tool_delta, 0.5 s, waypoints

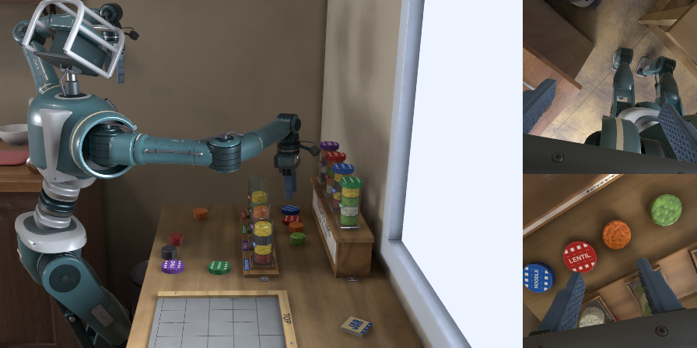R 102 634 1799, 8 100 -2, -23 0 -97, 56. L -487 347 2110, 0 100 0, 52 0 -85, 110. Base. Camera 761, 1 31 95, 100 -2 0

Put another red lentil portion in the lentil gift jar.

R519512577500504517500 L500500500
